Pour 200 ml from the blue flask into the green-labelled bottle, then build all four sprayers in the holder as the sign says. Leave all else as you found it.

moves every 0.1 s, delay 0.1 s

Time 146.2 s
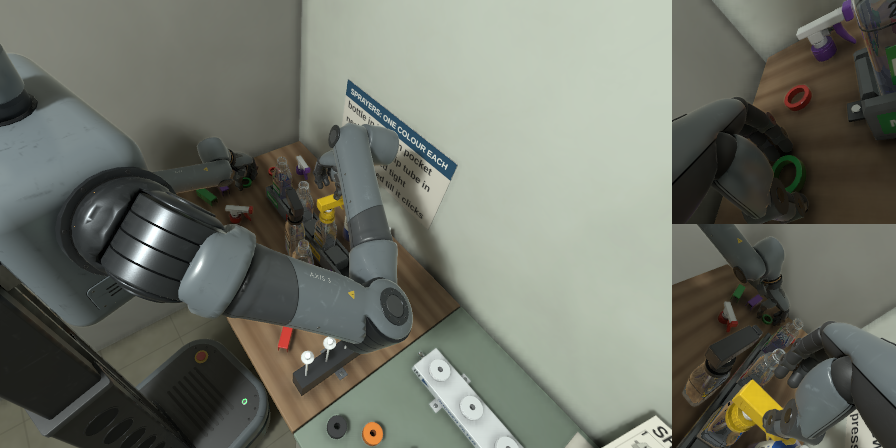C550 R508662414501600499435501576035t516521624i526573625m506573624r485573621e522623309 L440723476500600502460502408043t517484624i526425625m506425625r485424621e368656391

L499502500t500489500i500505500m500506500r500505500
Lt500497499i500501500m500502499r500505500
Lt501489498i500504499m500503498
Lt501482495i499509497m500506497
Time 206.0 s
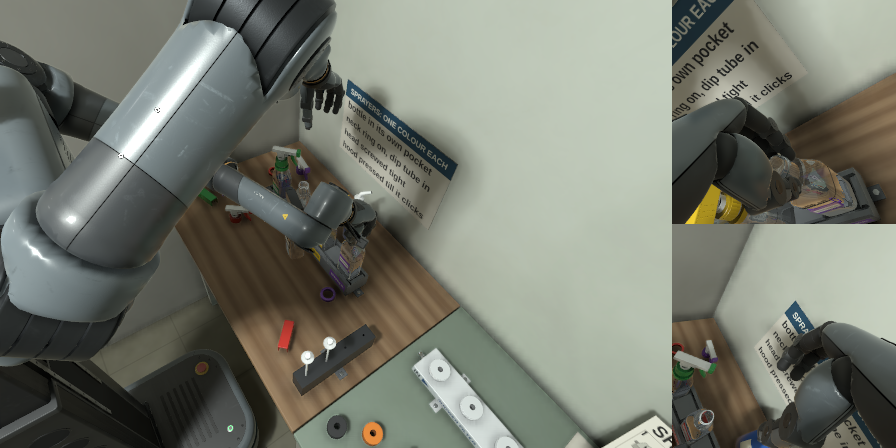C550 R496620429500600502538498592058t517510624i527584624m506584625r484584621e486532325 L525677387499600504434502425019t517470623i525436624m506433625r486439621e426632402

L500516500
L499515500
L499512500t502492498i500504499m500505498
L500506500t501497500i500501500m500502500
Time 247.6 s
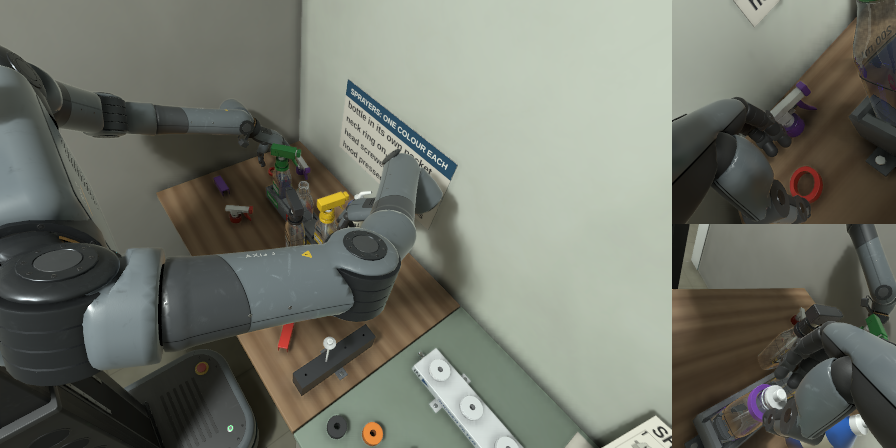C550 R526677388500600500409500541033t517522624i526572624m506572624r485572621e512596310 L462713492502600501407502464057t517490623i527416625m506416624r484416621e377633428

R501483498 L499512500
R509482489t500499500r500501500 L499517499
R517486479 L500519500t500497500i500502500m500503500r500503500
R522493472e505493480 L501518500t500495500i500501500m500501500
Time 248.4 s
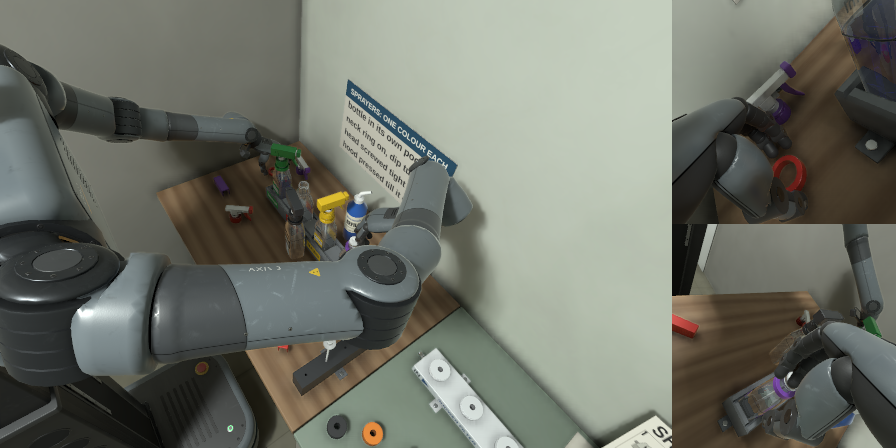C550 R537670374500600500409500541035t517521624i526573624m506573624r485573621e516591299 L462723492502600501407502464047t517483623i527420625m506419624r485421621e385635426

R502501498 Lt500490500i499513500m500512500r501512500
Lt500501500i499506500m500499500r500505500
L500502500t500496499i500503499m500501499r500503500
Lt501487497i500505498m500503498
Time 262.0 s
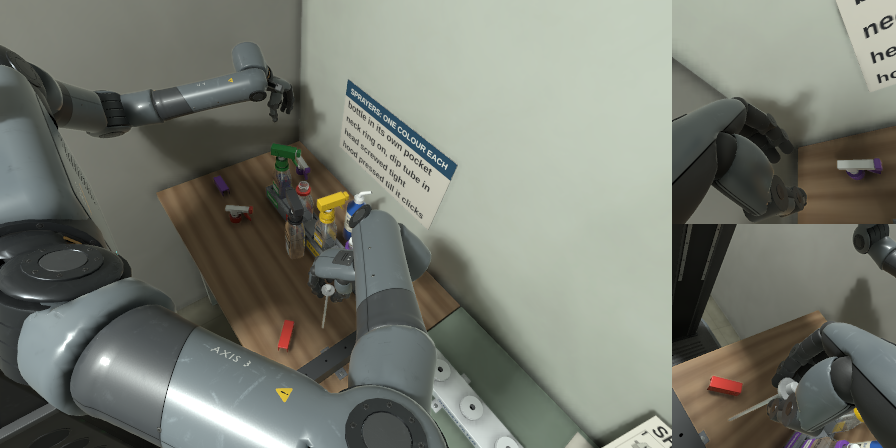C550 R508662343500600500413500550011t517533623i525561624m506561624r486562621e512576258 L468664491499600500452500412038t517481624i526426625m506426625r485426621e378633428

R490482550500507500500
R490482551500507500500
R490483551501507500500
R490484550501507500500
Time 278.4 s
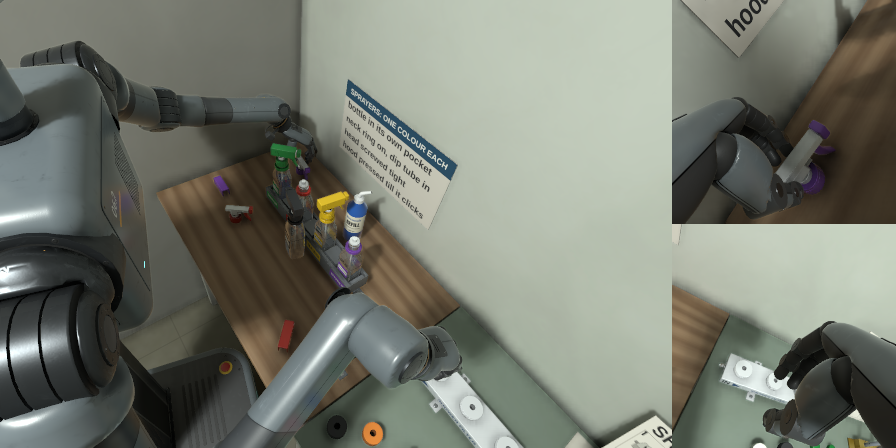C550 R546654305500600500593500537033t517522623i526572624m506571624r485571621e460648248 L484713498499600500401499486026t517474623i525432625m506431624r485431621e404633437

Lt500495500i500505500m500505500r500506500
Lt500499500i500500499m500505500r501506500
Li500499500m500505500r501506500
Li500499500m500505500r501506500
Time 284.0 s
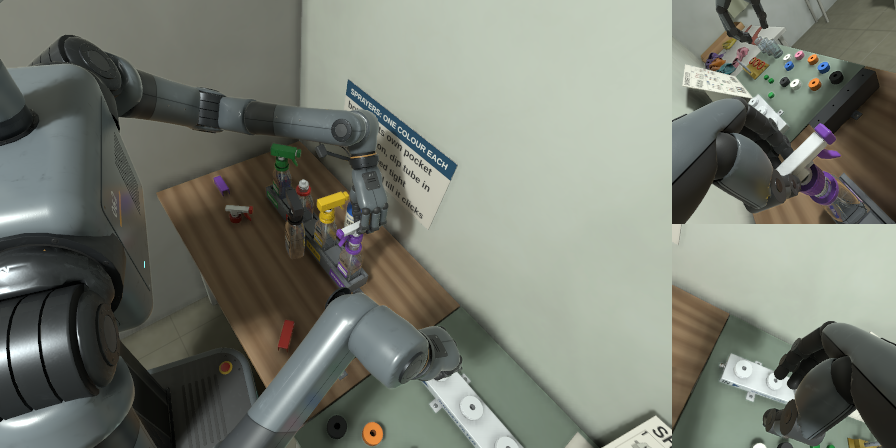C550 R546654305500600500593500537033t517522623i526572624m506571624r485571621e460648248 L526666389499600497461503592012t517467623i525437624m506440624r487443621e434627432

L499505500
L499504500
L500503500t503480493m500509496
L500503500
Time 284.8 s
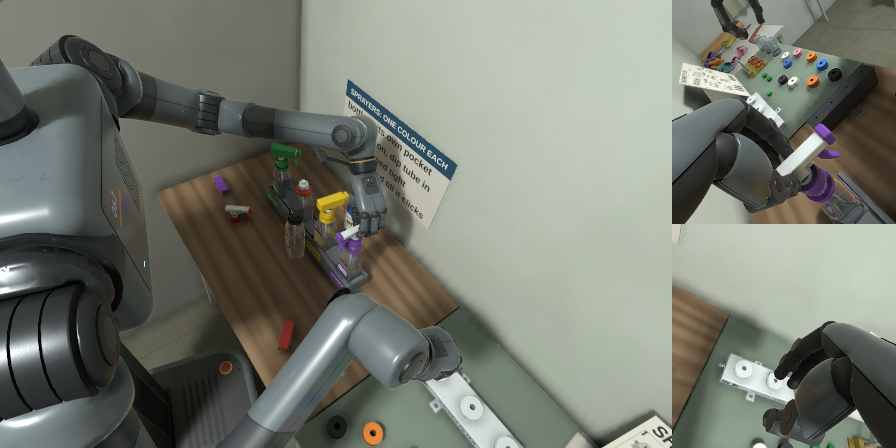C550 R546654305500600500593500537033t517522623i526572624m506571624r485571621e460648248 L526670389499600497461503592012t517467623i525437624m506440624r487443621e433628432

L500503500
L500504500
L500504500
hold
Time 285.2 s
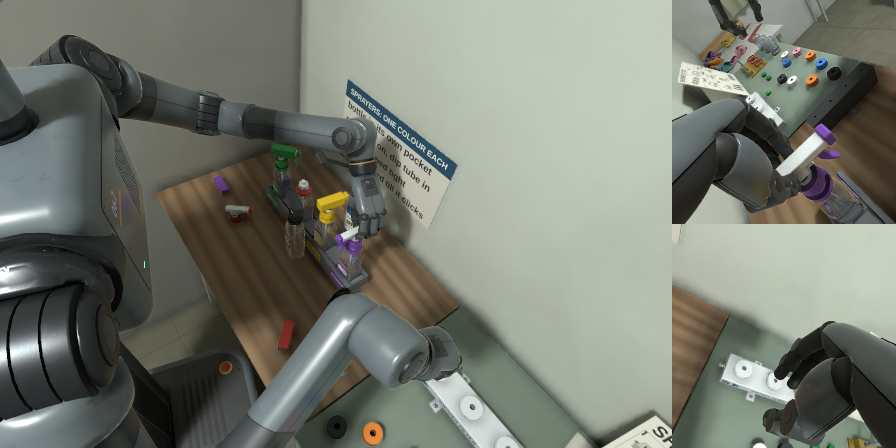C550 R546654305500600500593500537033t517522623i526572624m506571624r485571621e460648248 L526671389499600497461503592012t517467623i525437624m506440624r487443621e433629431

L500500500
hold
L500500500
hold
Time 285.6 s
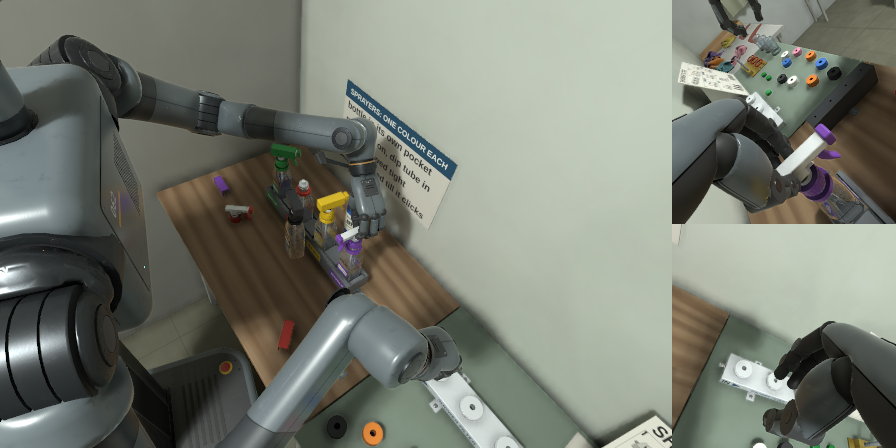C550 R546654305500600500593500537033t517522623i526572624m506571624r485571621e460648248 L526671389500600497461503592012t517467623i525437624m506440624r487443621e433629431

hold
hold
L500500501500503500500
L500501500500510500500
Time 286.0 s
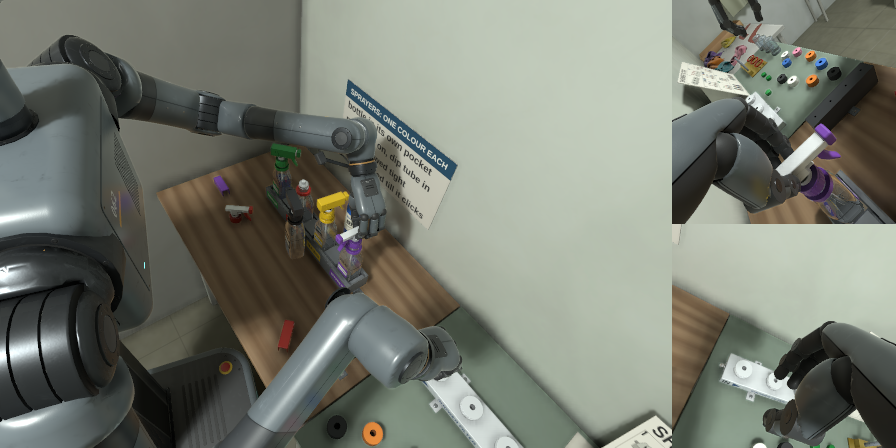C550 R546654305500600500593500537033t517522623i526572624m506571624r485571621e460648248 L526671389500600497461503592012t517467623i525437624m506440624r487443621e433629431

L500501499500516500500
L500501499500518500500
L501501499500519500500
L500501499500519500500
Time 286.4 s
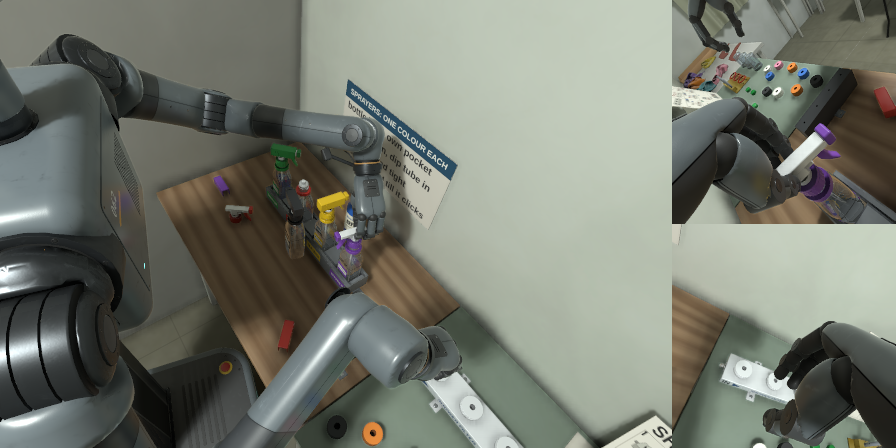C550 R546654305500600500593500537033t517522623i526572624m506571624r485571621e460648248 L526671389499600497480503598012t517467623i525437624m506440624r487443621e438626430

L500501499500519500500
L500501499500518500500
L500501499500518500500
L500500499501519500500
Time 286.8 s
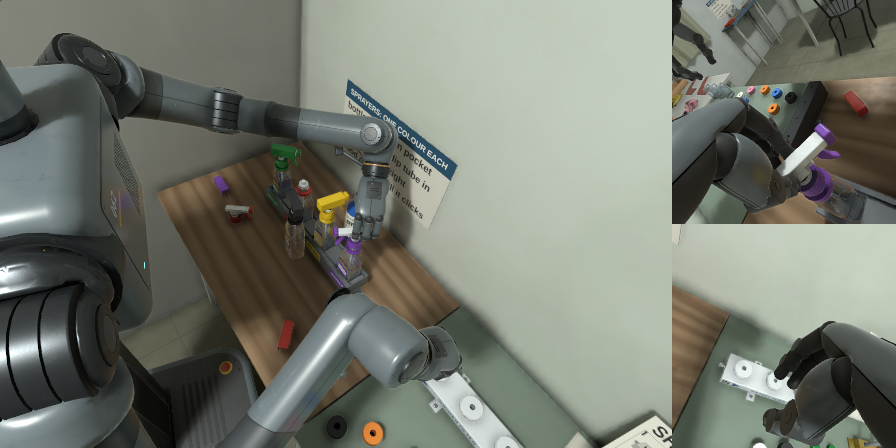C550 R546654305500600500593500537033t517522623i526572624m506571624r485571621e460648248 L526671389499600497508503600012t517467623i525437624m506440624r487443621e446623427

L500500499501516500500
L500500500500508500500
hold
hold
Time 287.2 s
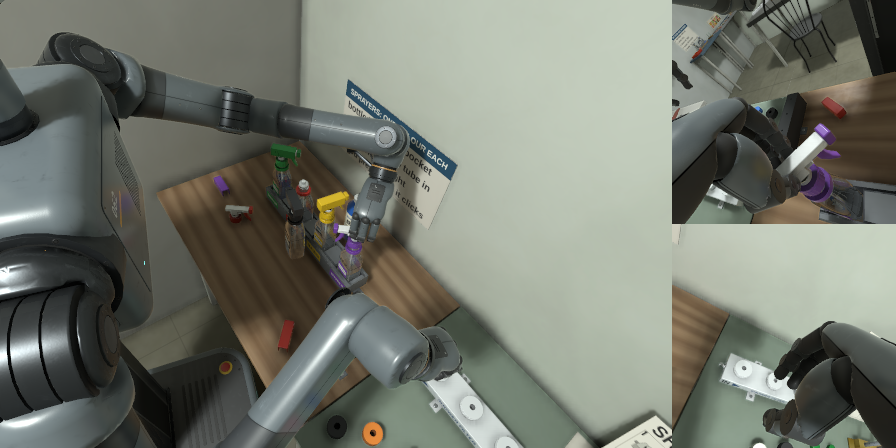C550 R546654305500600500593500537033t517522623i526572624m506571624r485571621e460648248 L526671388498600498529503596012t517467623i525437624m506440624r487443621e451620424

Lt502488497i499507498m500506498
Lt500498500i500501500m500501500
Lt500501500i500499500m500499500r500499500
L500501500t500501500i500498500m500498500r500498500
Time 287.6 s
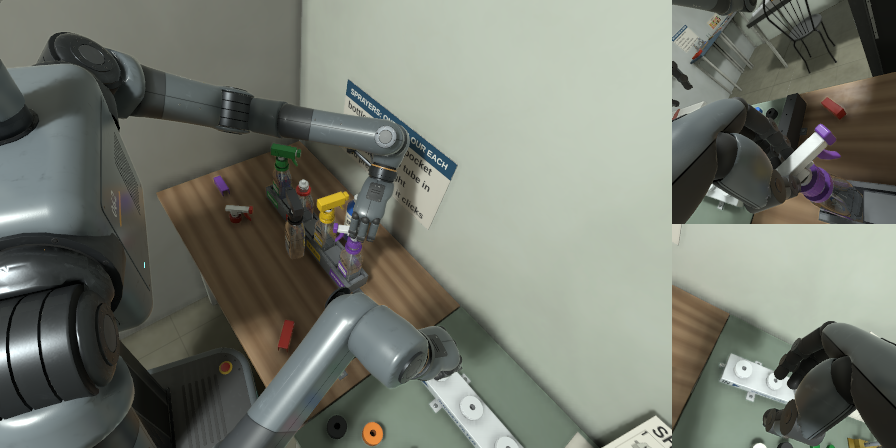C550 R546654305500600500593500537033t517522623i526572624m506571624r485571621e460648248 L526671388498600498529503596014t516469624i525437624m506440625r487443621e451620424

Lt500501500i500498500m500498500r500497500
Lt500502500i500498500m500497500r500497500
Lt500505500i500495500m500494500r499492500
Lr499491500
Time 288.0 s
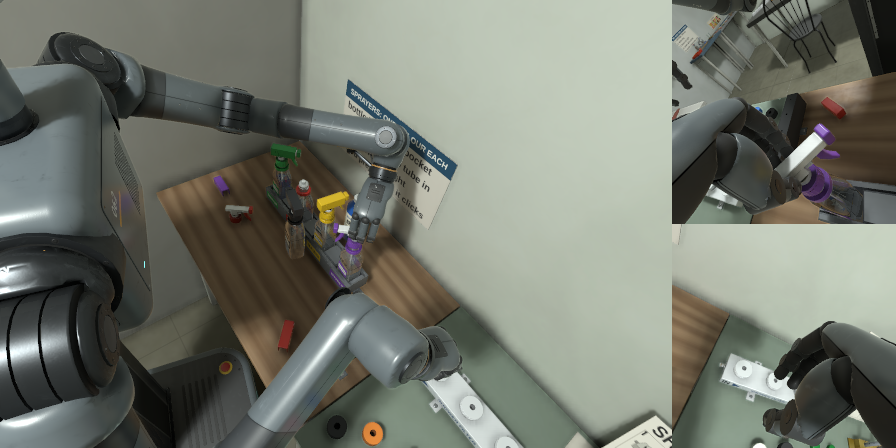C550 R546654305500600500593500537033t517522623i526572624m506571624r485571621e460648248 L526671389498600498529503596018t516470624i525434625m506437625r486441621e451620424

Li500498500m500496500r499492500
Li500501500
Lr500499500
hold
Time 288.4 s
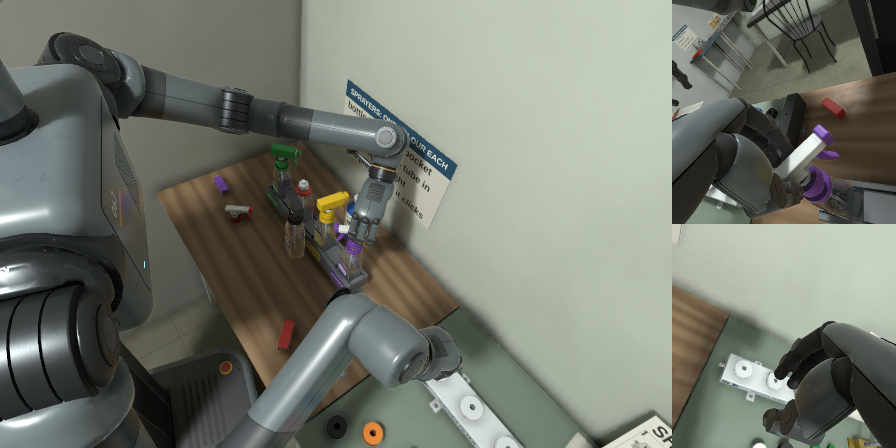C550 R546654305500600500593500537033t517522623i526572624m506571624r485571621e460648248 L526671388498600498529503596027t516475624i526431625m506432625r485431621e451620424

hold
L499489498t501504500i500496500m500496500r500496500
L497479496499501501500t501508500i501493500m500492500r499493500
L494480491495501502500
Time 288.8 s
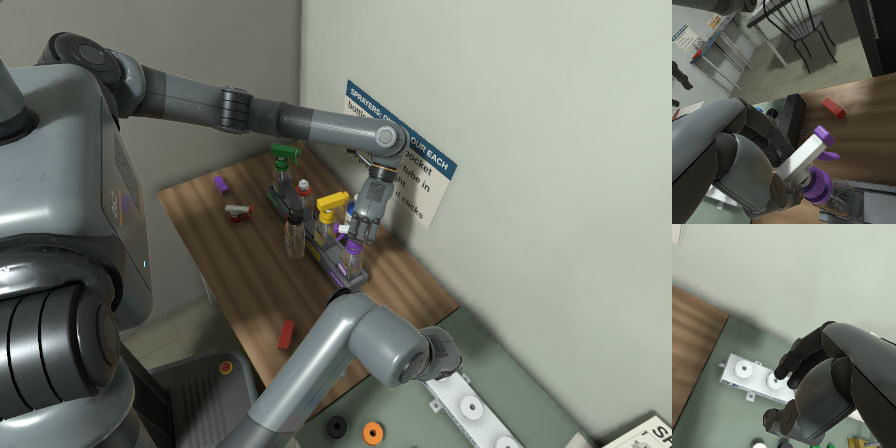C550 R546654305500600500593500537033t517522623i526572624m506571624r485571621e460648248 L526670388498600498528503596028t516476624i526431625m506431625r485430621e451620424

L490488485490500503500t500504500
L488494482488500503500
L489495483487500503500i500499500
L489496483487500504500
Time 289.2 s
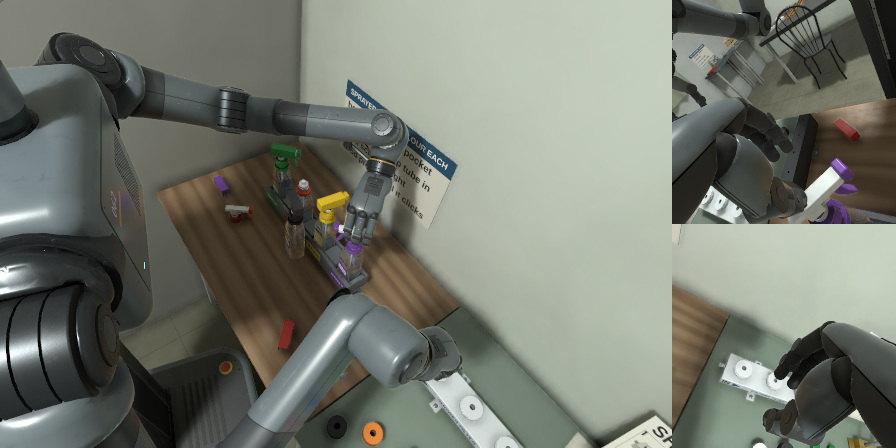C550 R546654305500600500593500537033t517522623i526572624m506571624r485571621e460648248 L522663382495599486529515595041t517482624i526425625m506424625r485424621e449622425

L489499483487501504500
L491505487488501504500
L493512493489500503500
L491514504491497502500
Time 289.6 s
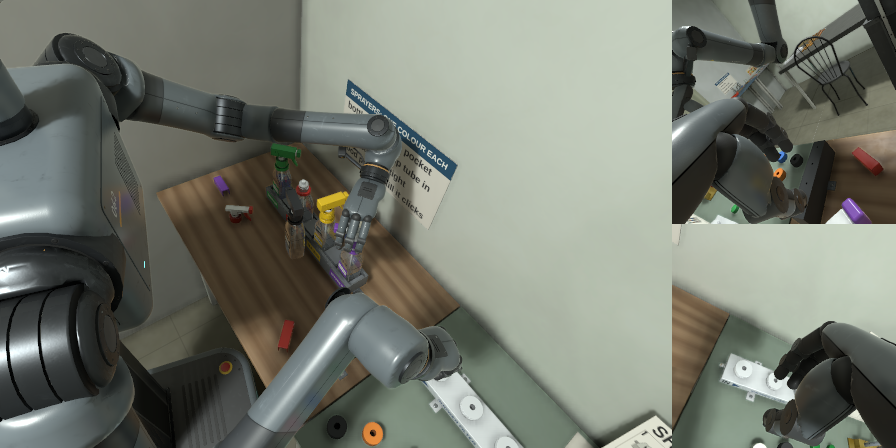C550 R546654305500600500593500537033t517522623i526572624m506571624r485571621e460648248 L517663375489594468528534590042t517482624i526424625m506424625r485424621e447626423

L488512515495494501500
L490506526498492500500
L495502532499491500500
L506501533500491501500
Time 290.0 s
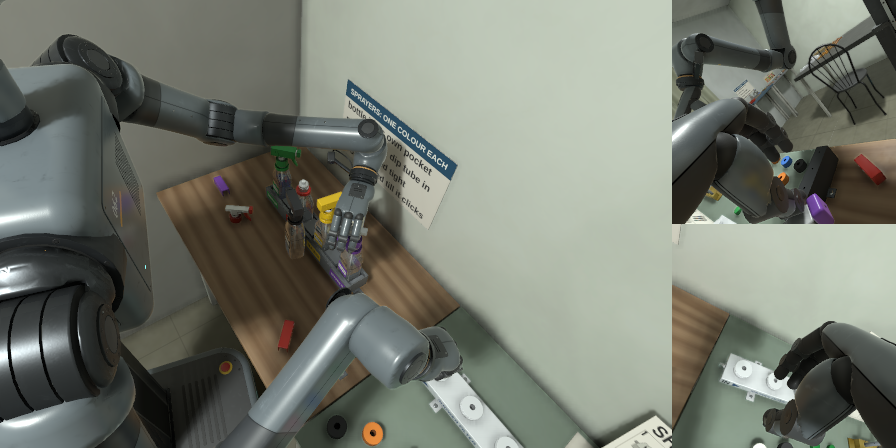C550 R546654305500600500593500537033t517522623i526572624m506571624r485571621e460648248 L513668380490591459521542588041t517482624i526424625m506424625r485424621e440630425

L517501530500491501500t500501500
L526502522500491500500t501503500
L531502513501491500500
L534501501501491500500t500504500
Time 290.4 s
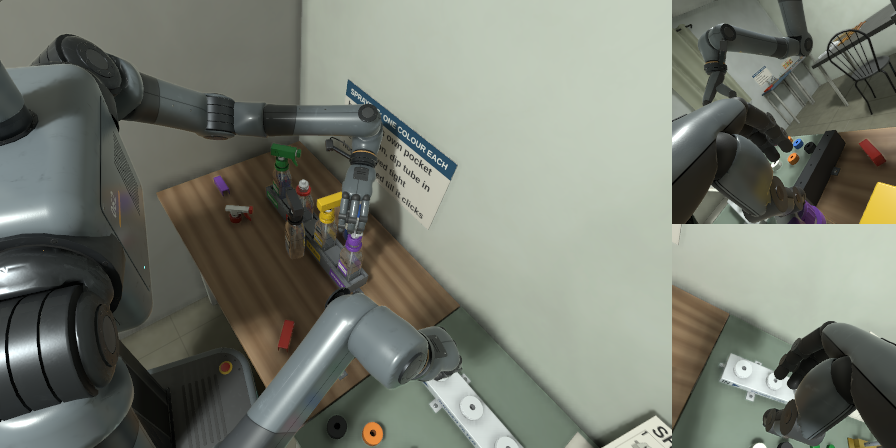C550 R546654305500600500593500537033t517522623i526572624m506571624r485571621e460648248 L520668392495590458509543590040t517480623i526424625m506424625r485424621e441627427

L533500490500490500500
L527500479500490499500t499502500e511498491
L519500472500491499500t499500500e502504494
L508499467500491499500e490512498
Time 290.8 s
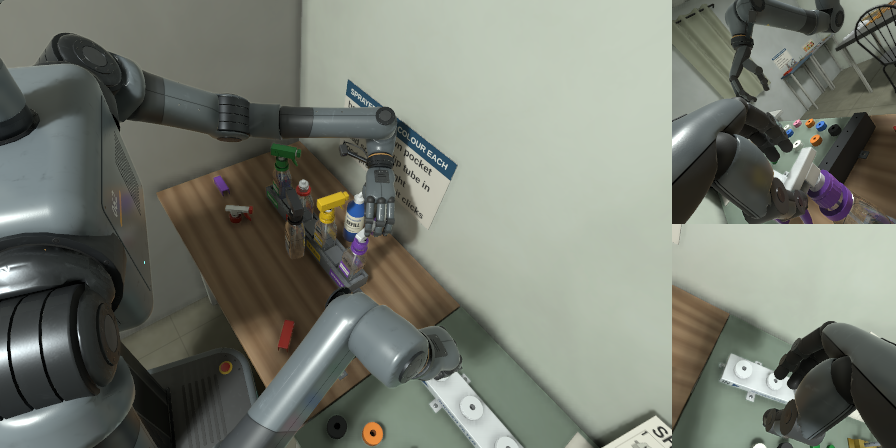C550 R546654305500600500593500537033t517522623i526572624m506571624r485571621e460648248 L533668389501591457496543590044t517484623i526424625m506424625r485424621e449624422

L497500466500490500500t500497500
L484500471500490500500
L474500478500490499500
L467500490500490499500
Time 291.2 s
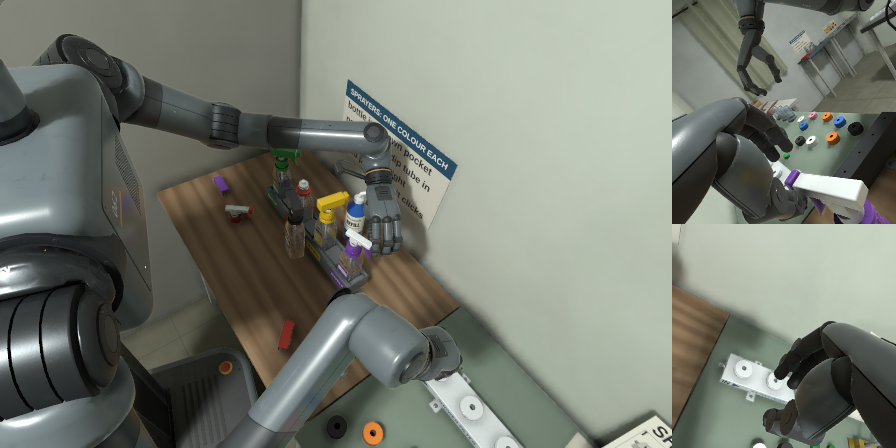C550 R547654305500600500593500537033t517522623i526572624m506571624r485571621e460648248 L533668375507591459483542589043t516483623i526424625m506424625r485424621e442631423

L464500502499490500500
L468501515499490500500
L477501524499490500500
L489501532500490500500
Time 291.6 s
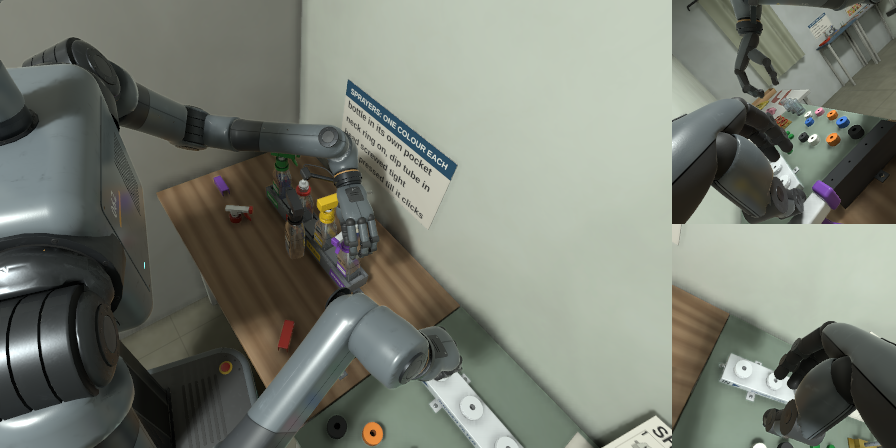C550 R546654305500600500593500537033t517522623i526572624m506571624r485571621e460648248 L520668375514591460470542585041t516481623i526424625m506424625r485424621e422637428

L499501535500491500500
L511501532500491500500t500502500
L520501527500491501500
L528500519500491500500t500503501
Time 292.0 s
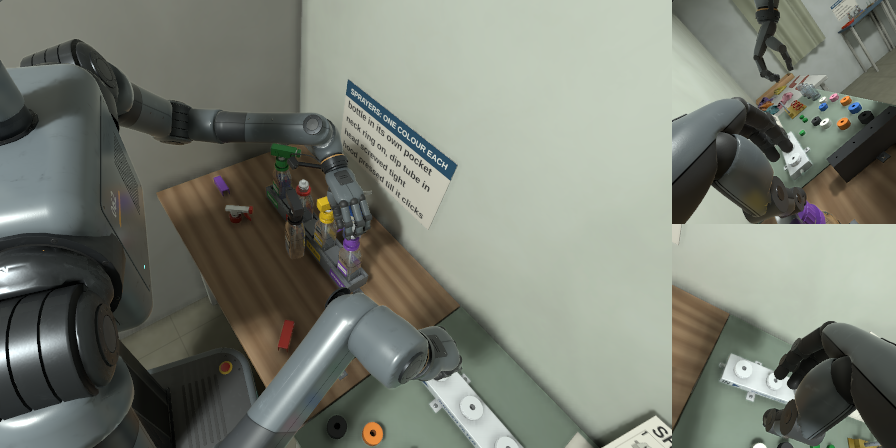C550 R546654305500600500593500537033t517522623i526572624m506571624r485571621e460648248 L518669389520591462458542580040t517481623i526424625m506424625r485424621e414637431

L533500510500491500500
L532498499500492500500
L527494492501493500500t499500500
L515489491504495502500
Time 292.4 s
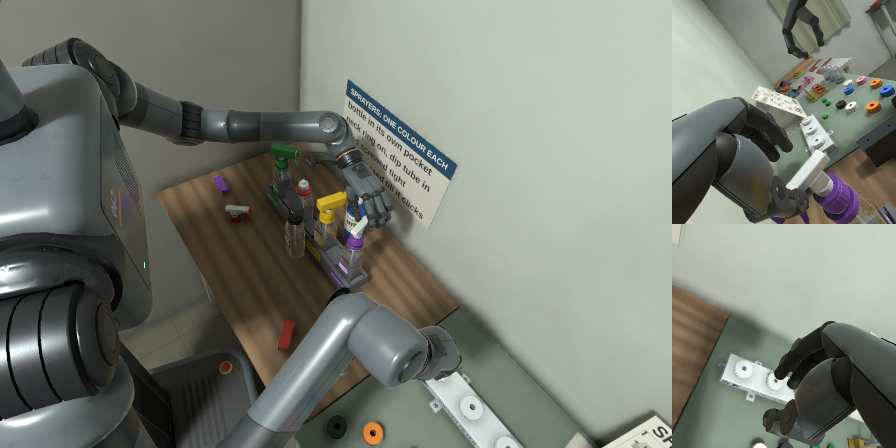C550 R546654305500600500593500537033t517522623i526572624m506571624r485571621e460648248 L532669394524591465447542574043t517484624i526424625m506424625r485424621e422636430

L502485494507498505500t499499499
L494487496509500506500t500498499
L490493496510500507500
L489497495510500508500
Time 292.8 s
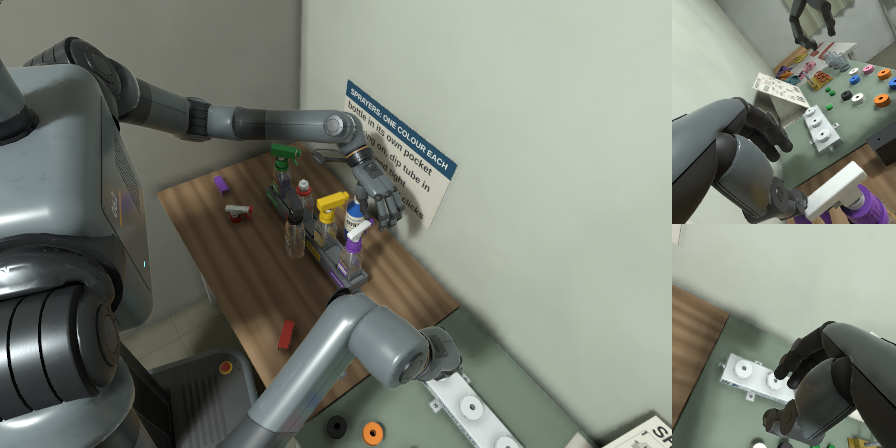C550 R546654305500600500593500537033t517522623i526572624m506571624r485571621e460648248 L534664391519595474442532575043t517483624i526424625m506424625r485424621e426633431

L488501494510500508500
L488502494510500508500
L487503495510500508500t500498500i500502500m500503500r500504500
L488502495509501507500t500496500i500505500m500505500r500506500
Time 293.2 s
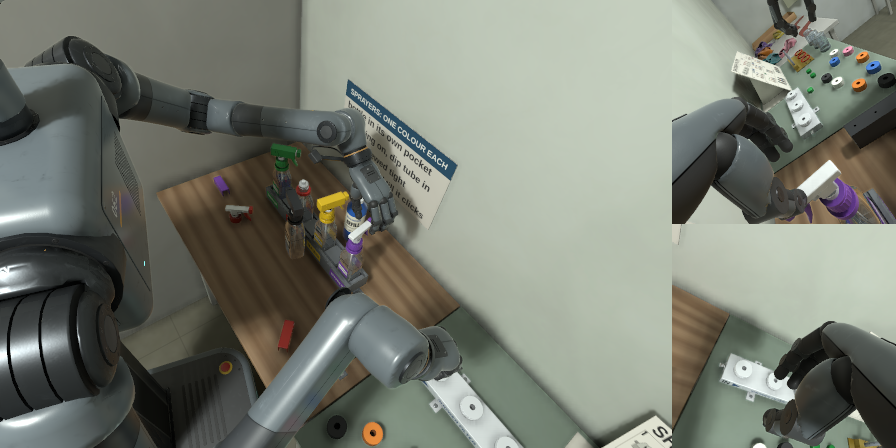C550 R546654305500600500593500537033t517522623i526572624m506571624r485571621e460648248 L529664390508599489439514578042t517482623i526424625m506424625r485424621e427630434

L490502496507501506500t500496500m500505500
L495501498504500504500t500496500i500504500m500504500
Lt500498500i500501500m500501500
Lt500491498i500505499m500503499
